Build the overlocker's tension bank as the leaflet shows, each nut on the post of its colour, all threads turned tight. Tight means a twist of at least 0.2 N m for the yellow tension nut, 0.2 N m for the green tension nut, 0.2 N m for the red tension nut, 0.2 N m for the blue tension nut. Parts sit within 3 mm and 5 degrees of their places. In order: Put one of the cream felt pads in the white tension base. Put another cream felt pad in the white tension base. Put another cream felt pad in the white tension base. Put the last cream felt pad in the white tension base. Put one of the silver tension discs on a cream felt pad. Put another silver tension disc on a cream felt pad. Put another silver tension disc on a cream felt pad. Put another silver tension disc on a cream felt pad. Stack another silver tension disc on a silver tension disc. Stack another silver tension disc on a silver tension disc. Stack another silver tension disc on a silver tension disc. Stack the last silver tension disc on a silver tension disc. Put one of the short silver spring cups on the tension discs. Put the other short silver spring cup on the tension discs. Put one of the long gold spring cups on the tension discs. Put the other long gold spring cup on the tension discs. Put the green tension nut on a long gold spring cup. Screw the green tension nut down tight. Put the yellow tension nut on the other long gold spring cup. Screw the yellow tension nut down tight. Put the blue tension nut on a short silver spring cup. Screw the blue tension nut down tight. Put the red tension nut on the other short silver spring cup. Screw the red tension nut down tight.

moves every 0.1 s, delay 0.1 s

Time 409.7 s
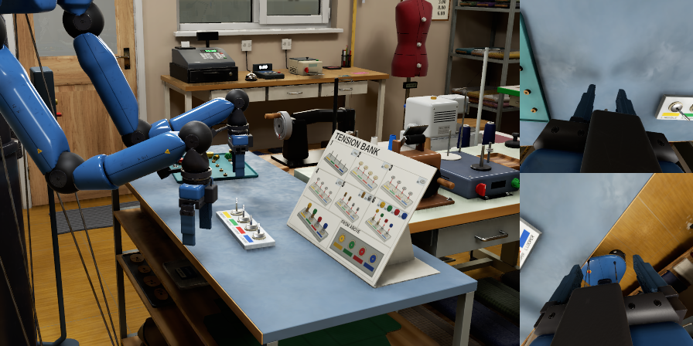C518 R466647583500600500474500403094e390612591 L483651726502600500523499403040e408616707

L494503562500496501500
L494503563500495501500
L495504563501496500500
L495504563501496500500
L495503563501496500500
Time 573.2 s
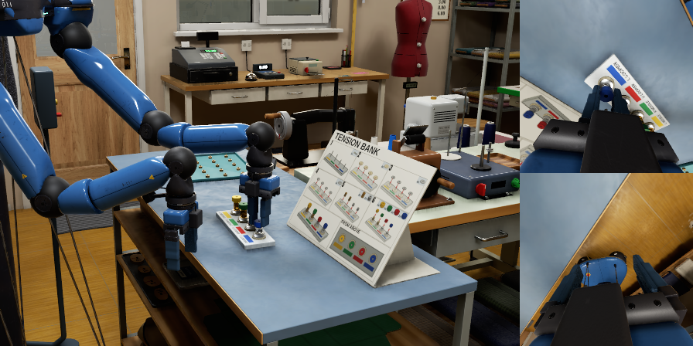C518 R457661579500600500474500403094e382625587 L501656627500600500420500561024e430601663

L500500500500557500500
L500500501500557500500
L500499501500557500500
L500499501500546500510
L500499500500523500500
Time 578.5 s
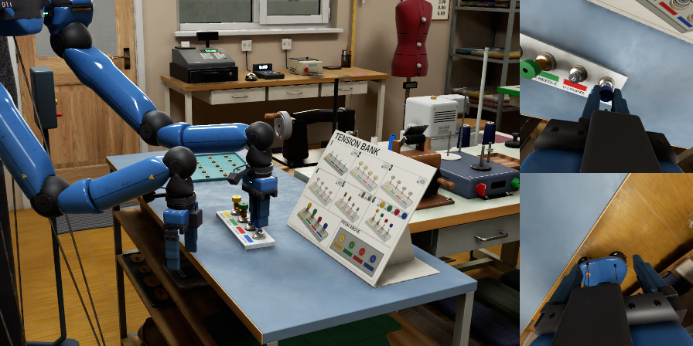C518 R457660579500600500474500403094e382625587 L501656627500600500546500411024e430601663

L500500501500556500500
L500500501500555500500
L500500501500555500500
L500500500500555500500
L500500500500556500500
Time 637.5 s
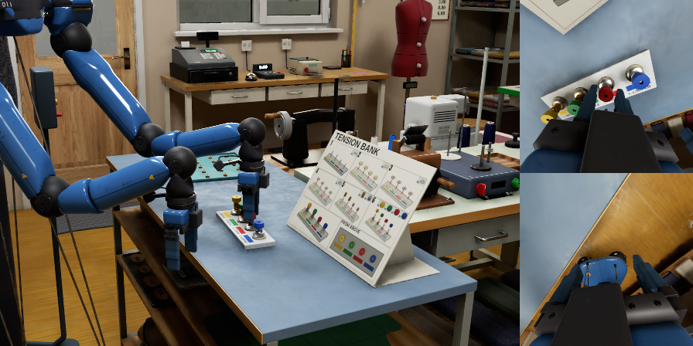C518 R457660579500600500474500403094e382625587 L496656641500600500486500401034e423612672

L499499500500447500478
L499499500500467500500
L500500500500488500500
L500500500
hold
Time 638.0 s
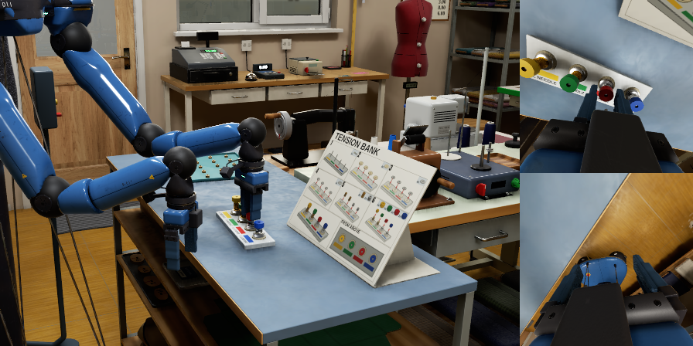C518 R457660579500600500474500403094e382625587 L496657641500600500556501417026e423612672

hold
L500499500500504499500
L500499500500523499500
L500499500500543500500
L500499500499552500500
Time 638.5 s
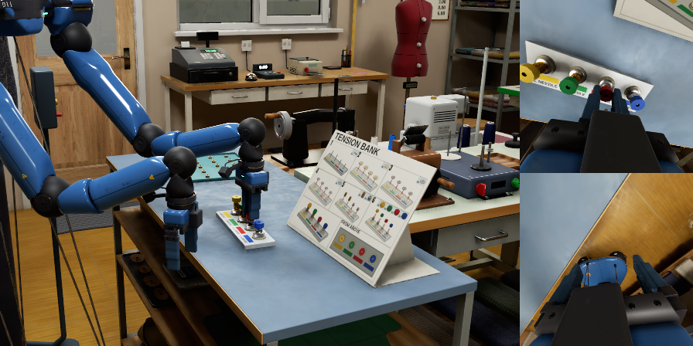C518 R457660579500600500474500403094e382625587 L496657641500600500543500410024e423612672

L500499500499554500500
L500499500500554500500
L500499500500554500500
L500499500500554500500
L500499500500554500500
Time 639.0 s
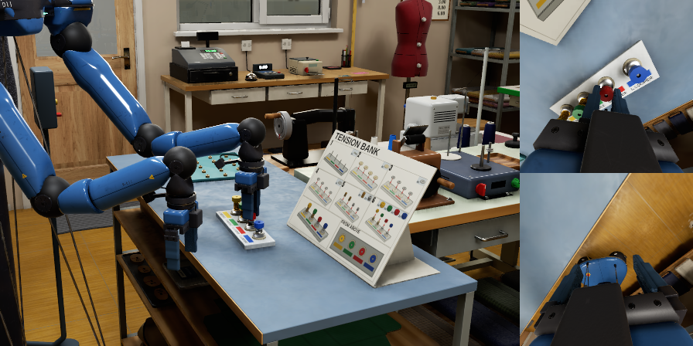C518 R457660580500600500474500403094e382625587 L496657641500600500447500415024e423612672

L500499500500554500500
L500499499500554500500
L500499499500554500500
L500499499500551500500
L500499500500532500500
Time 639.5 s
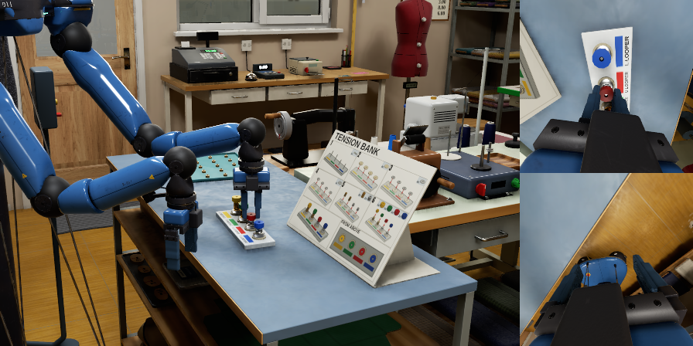C518 R457660580500600500474500403094e382625587 L496657641500600500400500502024e423612672

hold
hold
hold
L499499499500508500500
L499499499500516500500
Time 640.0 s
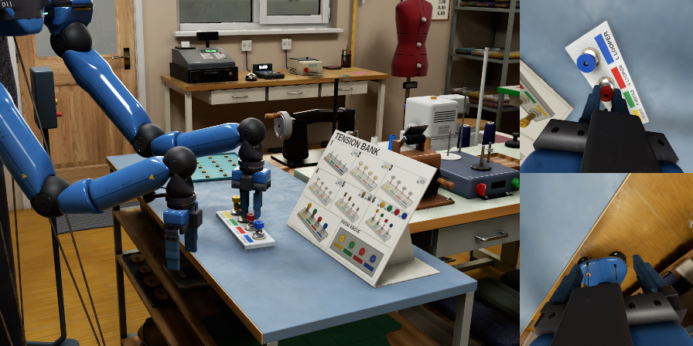C518 R457660579500600500474500403094e382625587 L496657641500600500404500530024e423612672

L499499499500518500500
L499499500500518500500
L499499500500518500500
L499499500500518500500
L499499499500518500500
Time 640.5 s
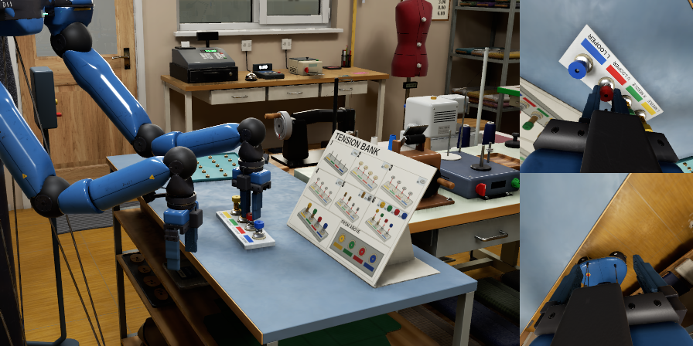C518 R457661579500600500474500403094e382625587 L496657641500600500418500558024e423612672

L499499499500518500500
L499499499500519500500
L499499500500518501500
L499499500500514500500
L499499500500509500500
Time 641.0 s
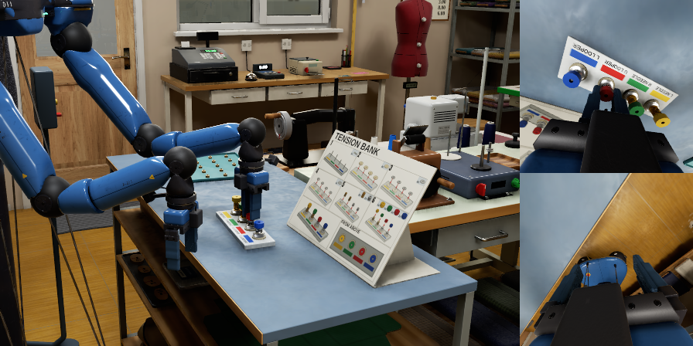C518 R457660580500600500474500403094e382625587 L496657641500600500441500581024e423612672

L499499500500507500500
L499499500500507500500
L499499500500508500500
L499499500500507500500
L499499500500505500500
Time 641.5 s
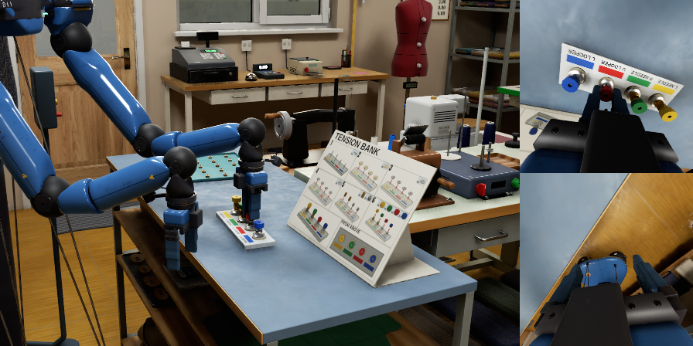C518 R457661579500600500474500403094e382625587 L496657641500600500452500588024e423612672

hold
hold
L499499500500502500513
hold
hold
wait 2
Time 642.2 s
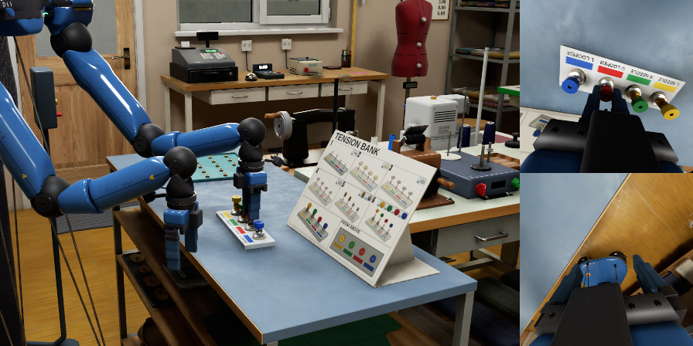C518 R457661579500600500474500403094e382625587 L496657641500600500455500589024e423612672

hold
L500500500500500499500
L502498499497500493500
L504495498494500487500
L503489499494500487500
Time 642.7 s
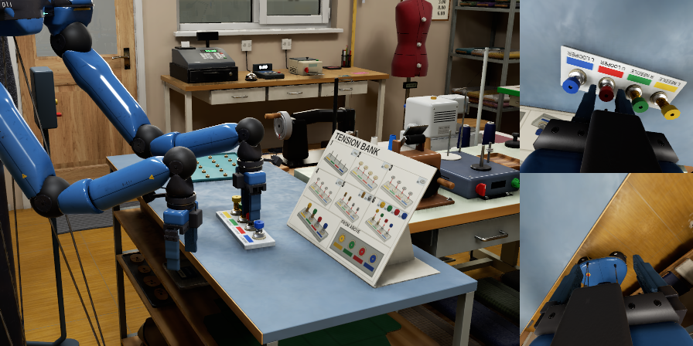C518 R457661579500600500474500403094e382625587 L496656641505600498456504590037e421614672

L501481500496500490540
L496472502498500497540
L491467504500500502540
L484469507500500499540
L477474510498500494540
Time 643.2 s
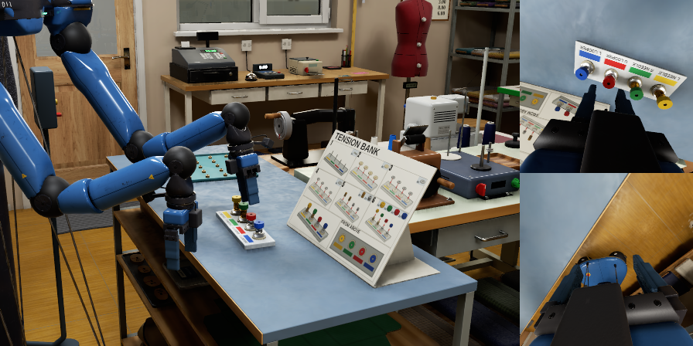C518 R457660580500600500474500403094e382625587 L495644641517598492457515589044e417618675

L474482511496500492536
L476488510496500492500
L482493508498500494500
L489496505499500497500
L496500502501500502500
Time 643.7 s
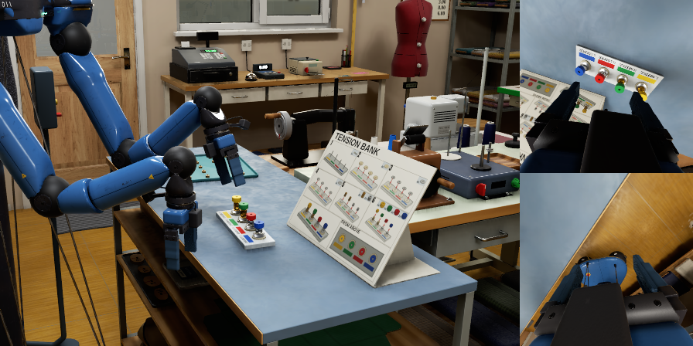C518 R457660580500600500474500403094e382625587 L483635646531594487460525588094e405626679

L499503500502500505500
L500503500
hold
hold
hold
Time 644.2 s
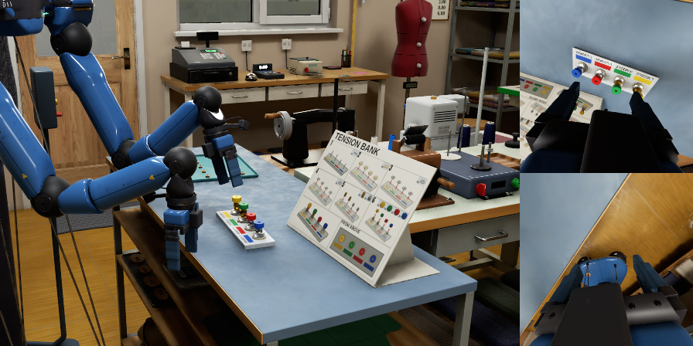C518 R457661579500600500474500403094e382625587 L482636647527596488459522589094e406626679

hold
hold
hold
hold
hold
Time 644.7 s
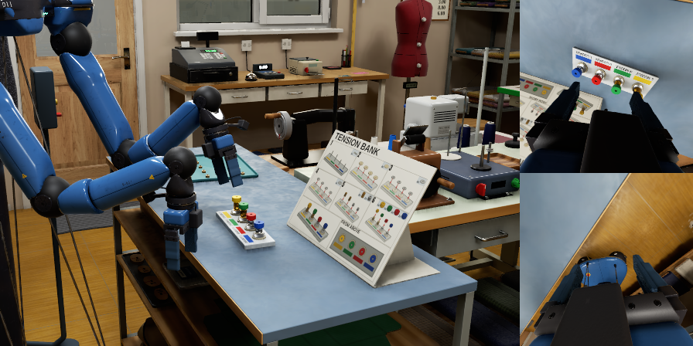C518 R457661579500600500474500403094e382625587 L482636647527596488459522589094e406626679

hold
hold
hold
hold
hold
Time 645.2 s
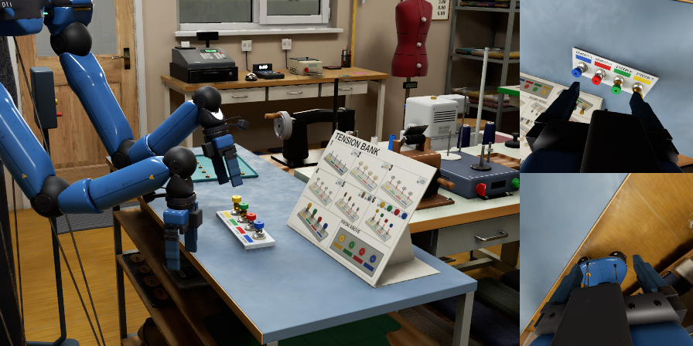C518 R457660579500600500474500403094e382625587 L482635647527596488459522589094e406626679

done
